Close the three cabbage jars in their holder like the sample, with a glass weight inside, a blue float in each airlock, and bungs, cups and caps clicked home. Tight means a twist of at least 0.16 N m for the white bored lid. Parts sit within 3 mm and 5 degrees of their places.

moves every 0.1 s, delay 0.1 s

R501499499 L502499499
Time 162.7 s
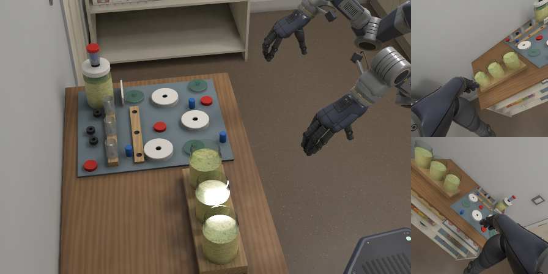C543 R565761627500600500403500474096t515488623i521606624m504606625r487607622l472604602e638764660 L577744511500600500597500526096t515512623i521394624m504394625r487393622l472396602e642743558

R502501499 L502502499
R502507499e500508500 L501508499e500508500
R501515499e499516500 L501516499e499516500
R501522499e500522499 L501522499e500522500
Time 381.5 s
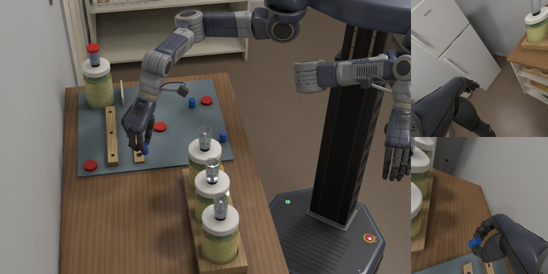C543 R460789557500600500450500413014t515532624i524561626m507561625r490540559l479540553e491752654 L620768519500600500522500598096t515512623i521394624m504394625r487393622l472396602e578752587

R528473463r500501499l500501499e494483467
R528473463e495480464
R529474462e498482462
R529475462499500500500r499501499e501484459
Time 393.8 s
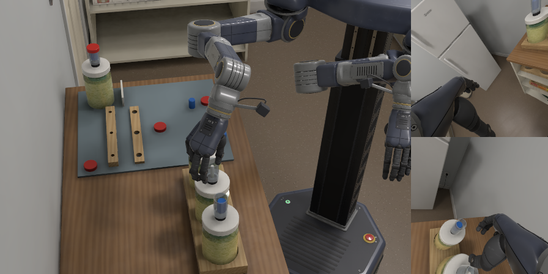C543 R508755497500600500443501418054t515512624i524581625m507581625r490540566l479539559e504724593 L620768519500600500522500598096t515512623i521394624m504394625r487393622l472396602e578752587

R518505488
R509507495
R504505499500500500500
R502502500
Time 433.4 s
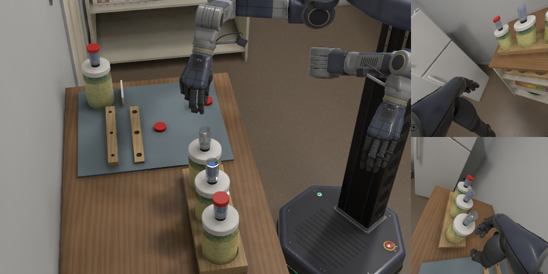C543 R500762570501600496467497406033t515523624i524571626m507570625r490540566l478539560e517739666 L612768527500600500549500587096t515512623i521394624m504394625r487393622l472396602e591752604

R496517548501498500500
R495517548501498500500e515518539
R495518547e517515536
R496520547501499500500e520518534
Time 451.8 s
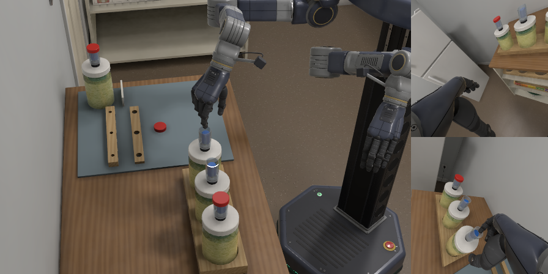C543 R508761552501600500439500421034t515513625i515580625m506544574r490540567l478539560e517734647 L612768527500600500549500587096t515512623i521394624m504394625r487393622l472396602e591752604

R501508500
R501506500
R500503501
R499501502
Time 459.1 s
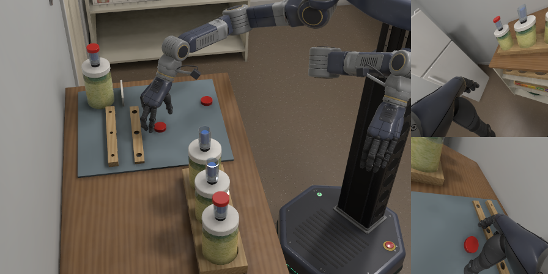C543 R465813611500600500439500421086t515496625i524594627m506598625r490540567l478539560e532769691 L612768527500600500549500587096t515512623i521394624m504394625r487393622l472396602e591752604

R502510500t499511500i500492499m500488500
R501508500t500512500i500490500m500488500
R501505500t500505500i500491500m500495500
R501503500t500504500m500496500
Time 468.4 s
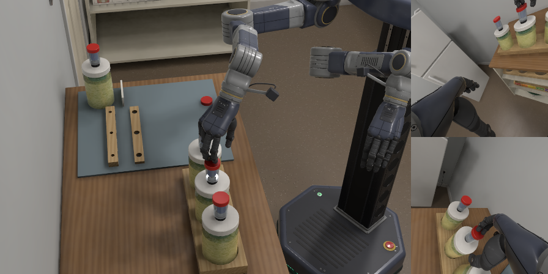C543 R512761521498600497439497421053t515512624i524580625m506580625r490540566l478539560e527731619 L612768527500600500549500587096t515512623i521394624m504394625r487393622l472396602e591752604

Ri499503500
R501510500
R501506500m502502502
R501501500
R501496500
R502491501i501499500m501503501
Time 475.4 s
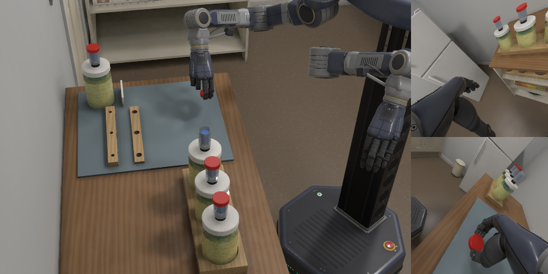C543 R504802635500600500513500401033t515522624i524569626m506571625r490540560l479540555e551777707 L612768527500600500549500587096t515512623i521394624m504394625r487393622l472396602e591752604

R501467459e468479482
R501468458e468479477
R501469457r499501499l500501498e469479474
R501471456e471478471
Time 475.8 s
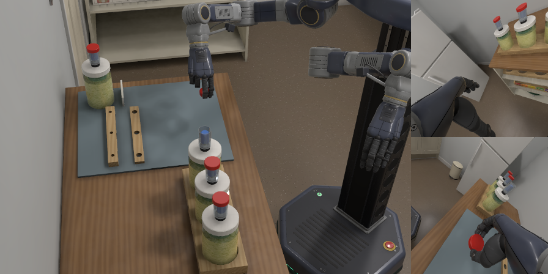C543 R503787617500600501513501401033t515522624i524569626m506571625r490541557l479540553e537767700 L612768527500600500549500587096t515512623i521394624m504394625r487393622l472396602e591752604

R501472455e473477468
R501473455r500502499e475476465
R501474455e478477463
R501475454e481477460
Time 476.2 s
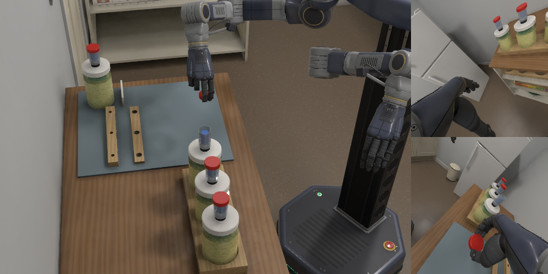C543 R503775597500600501513501401033t515522624i524569626m506571625r490542556l478541551e524756686 L612768527500600500549500587096t515512623i521394624m504394625r487393622l472396602e591752604

R501476453e485478460
R501477453e488478457
R501478452e492479456
R501479452e495478453
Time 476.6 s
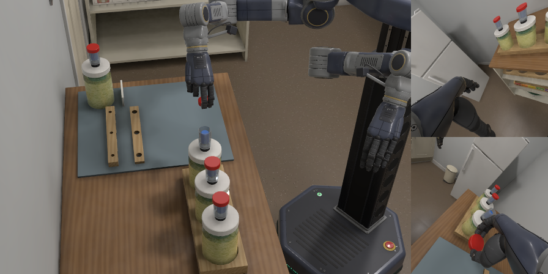C543 R503764576500600501513501401033t515522624i524569626m506571625r490543556l478541551e517746668 L612768527500600500549500587096t515512623i521394624m504394625r487393622l472396602e591752604

R501482452e499480454
R501486453e504484454
R501492459e505486459
R501499468
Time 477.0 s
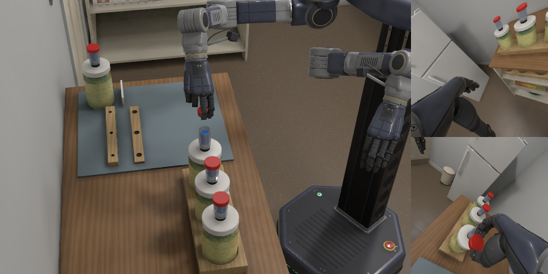C543 R502757555500600501513501401033t515522624i524569626m506571625r490543556l478541551e517737647 L612768527500600500549500587096t515512623i521394624m504394625r487393622l472396602e591752604

R501504481
R501506492499500500500
R501505498
R501502500
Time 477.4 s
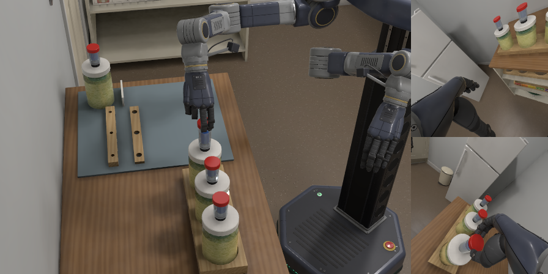C543 R502758545500600500513500401033t515522624i524569626m506571625r490543556l478541551e518736638 L612768527500600500549500587096t515512623i521394624m504394625r487393622l472396602e591752604

R501500500
hold
hold
R503502500501500503500
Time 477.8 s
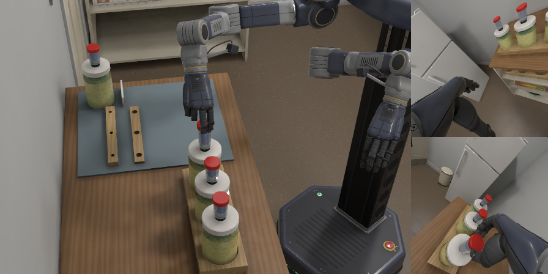C543 R502759545500600500513500401033t515522624i524569626m506571625r490543556l478541551e518736638 L612768527500600500549500587096t515512623i521394624m504394625r487393622l472396602e591752604

R504506499502500506500
R503507499
R502506500
R501506501500500501500
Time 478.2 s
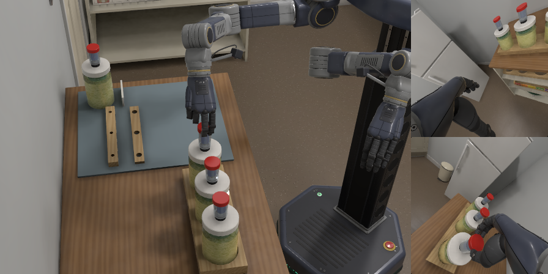C543 R503761545495600502513502401033t515522624i524569626m506571625r490543556l478541551e518736638 L612768527500600500549500587096t515512623i521394624m504394625r487393622l472396602e591752604

R501506501
R502505500
R502503500
R502502500
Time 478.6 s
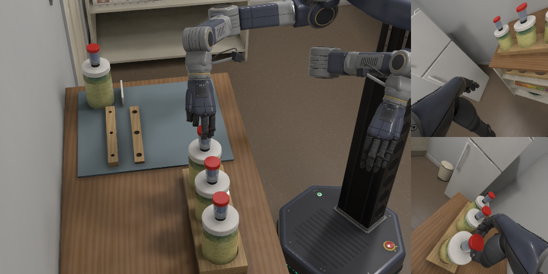C543 R503763545494600502513502401033t515522624i524569626m506570625r490543556l478541551e518738639 L612768527500600500549500587096t515512623i521394624m504394625r487393622l472396602e591752604

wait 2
R501500500t501511498i499494499m500494498
R501499500t500501500i500500501m500499500
Rt500499500i500502500m500502500
Rt500498500i500503500m500503500
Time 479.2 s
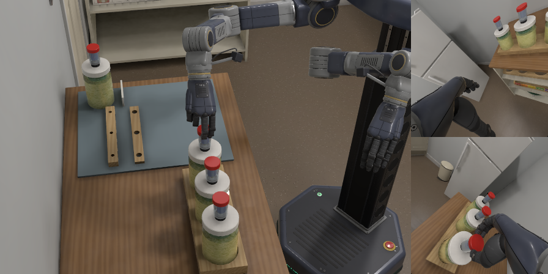C543 R503763545494600502513502401035t515520624i524570626m506571625r490543556l478541551e518738639 L612768527500600500549500587096t515512623i521394624m504394625r487393622l472396602e591752604

Rt500497500i500504499m500504500
R502499500t500493500i500509500m500507500r500499502l500499501
R502495500i500508500m500507500r500500504l501497503
R502491501t500496500r500499503l501498505
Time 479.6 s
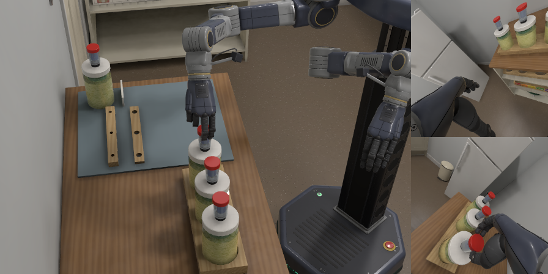C543 R503764545494600502513502401044t515516625i524575626m506576625r490543556l478541551e518738639 L612768527500600500549500587096t515512623i521394624m504394625r487393622l472396602e591752604

R501488504r500498506
R500488509500500499500
R498493518499500497500r500501503l500500502e497499514
R496499524498500495500r500500502
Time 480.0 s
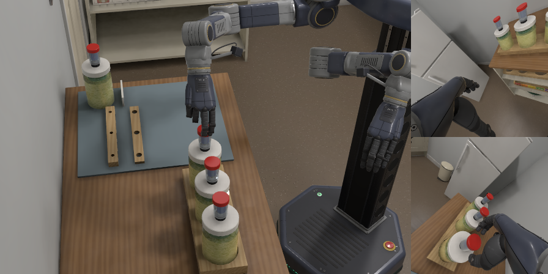C543 R502759547495600502513502401053t515512625i524581626m506581625r490540563l479539556e518736640 L612768527500600500549500587096t515512623i521394624m504394625r487393622l472396602e591752604

R497504517499500496500r500500502l500500502
R500508506
R502508500l501500502
R502506499
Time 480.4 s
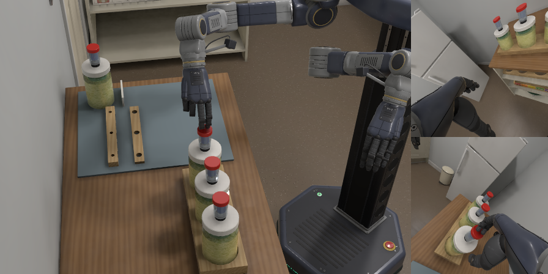C543 R501761553500600500513500401053t515512625i524580626m506580625r490541565l478539558e517739646 L612768527500600500549500587096t515512623i521394624m504394625r487393622l472396602e591752604

R502507500l500500501
R501508500r500499501
R501509500i500502500m500502501
R501509500
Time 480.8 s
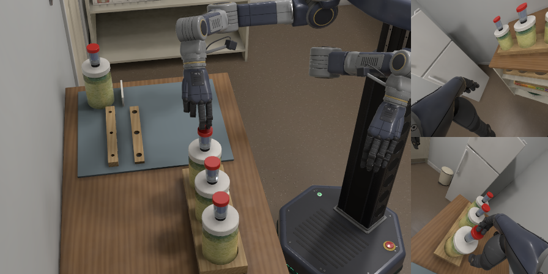C543 R501761553500600498513498401053t515512625i524580625m506580625r490541566l478539559e517740647 L612768527500600500549500587096t515512623i521394624m504394625r487393622l472396602e591752604

R501510500m501502501
hold
R500511500i500503500m501503501
R501511500
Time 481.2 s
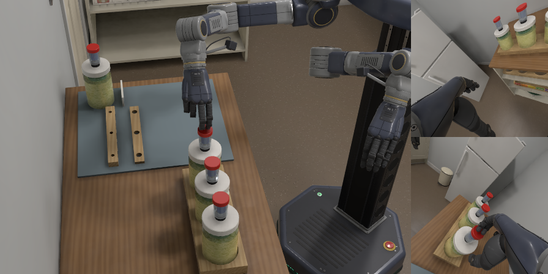C543 R501761553500600498513498401052t515512625i524580625m506580625r490540566l478539560e517740647 L612768527500600500549500587096t515512623i521394624m504394625r487393622l472396602e591752604

hold
Rm501504502
Ri499503501
hold
R501509500
R501506500i499504501m501504503
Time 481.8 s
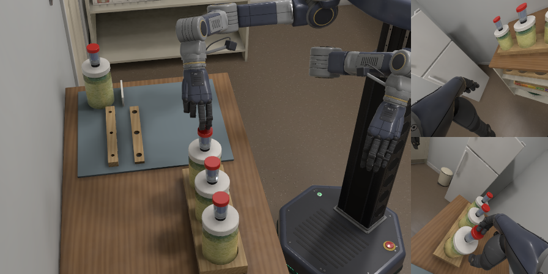C543 R501761553500600497513497401053t515512625i524580625m506580625r490540566l478539560e517741647 L612768527500600500549500587096t515512623i521394624m504394625r487393622l472396602e591752604

R501501499
R501496499
R502491500i500499500
R503485505i501498500
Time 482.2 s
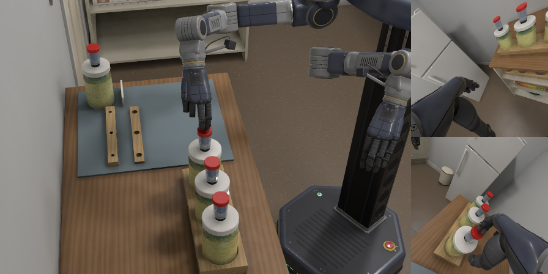C543 R501760553500600499513499401055t515512625i523584626m507582627r490540566l478539560e517740646 L612768527500600500549500587096t515512623i521394624m504394625r487393622l472396602e591752604

R503479511i501497500m500498499e500487507
R502476522m499497498
R502475533i500499499
R502475541
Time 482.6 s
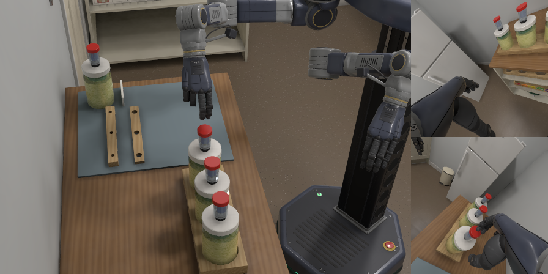C543 R501753558500600500513500401054t515512625i524581626m507582626r490540566l478539560e517735649 L612768527500600500549500587096t515512623i521394624m504394625r487393622l472396602e591752604

R502476545
R501479548
R502482548e503497534
R502488544e504497531
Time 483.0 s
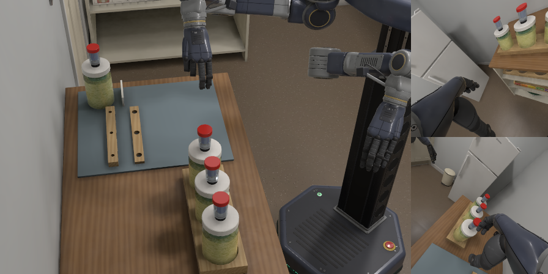C543 R501742578499600500513500401054t515512625i524581625m506581626r490540566l478539560e517733663 L612768527500600500549500587096t515512623i521394624m504394625r487393622l472396602e591752604

R502494538e505502527
R502502526
R502507515
R502505506
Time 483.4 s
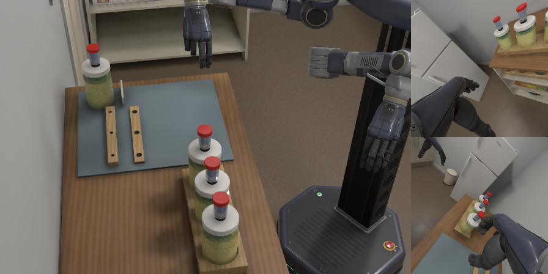C543 R501740594499600500513500401054t515512625i524581625m506581626r490540566l478539560e519734676 L612768527500600500549500587096t515512623i521394624m504394625r487393622l472396602e591752604

hold
hold
hold
hold
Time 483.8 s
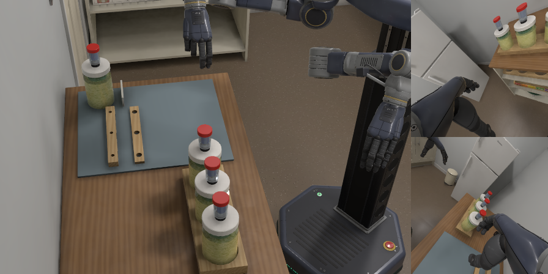C543 R502741596500600500513500401054t515512625i524581625m506581626r490540566l478539560e519736677 L612768527500600500549500587096t515512623i521394624m504394625r487393622l472396602e591752604

R501500500
hold
hold
hold
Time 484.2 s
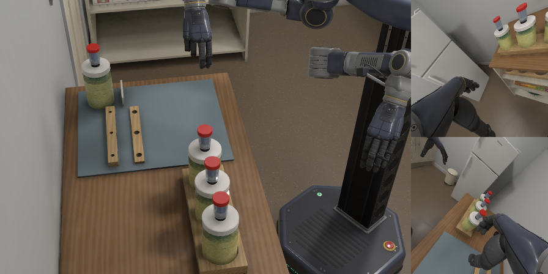C543 R501741596500600500513500401054t515512625i524581625m506581626r490540566l478539560e519736677 L612768527500600500549500587096t515512623i521394624m504394625r487393622l472396602e591752604

hold
hold
hold
hold
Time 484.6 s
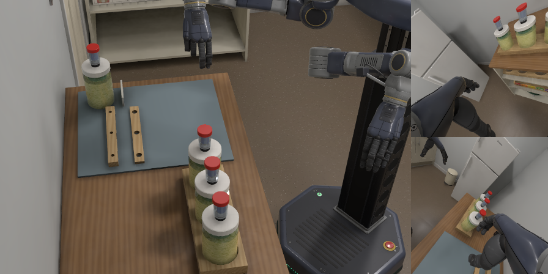C543 R501741596500600500513500401054t515512625i524581625m506581626r490540566l478539560e519736677 L612768527500600500549500587096t515512623i521394624m504394625r487393622l472396602e591752604

done
